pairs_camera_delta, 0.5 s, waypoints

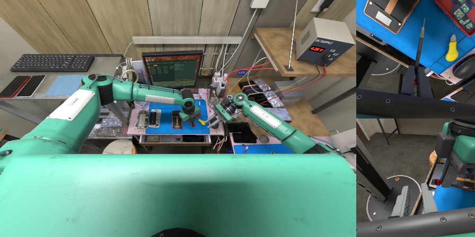R 169 33 676, -76 61 22, -48 -76 44, 22. L 85 29 749, 20 61 76, 87 -48 15, 6. Base. Head 0 60. Camera 766, 0 -50 -87

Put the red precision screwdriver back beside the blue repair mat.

R: position x=-1 y=+0 z=+0 rotation rx=-0.1 ry=-0.1 rz=+0.0 | L: position x=+0 y=+28 z=+47 rotation rx=+8.5 ry=+6.4 rz=+29.1 grip=-6 | base forward=+0 left=+0 turn_left=+0.0
